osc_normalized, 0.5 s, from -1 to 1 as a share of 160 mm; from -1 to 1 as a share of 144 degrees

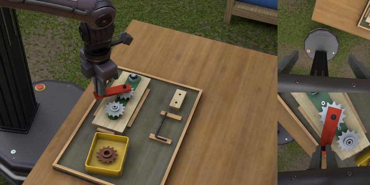R 353 -361 78, 0 0 -100, 72 -69 0, 9. L 308 -9 314, 0 0 -100, 0 -100 0, 110. Camera 566 -1182 956, -9 68 -72, 99 14 1

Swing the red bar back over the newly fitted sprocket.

[0.010, -0.015, 0.060, 0.000, 0.000, 0.017, 1.00, 0.000, 0.000, 0.000, 0.000, 0.000, 0.000, -1.00]
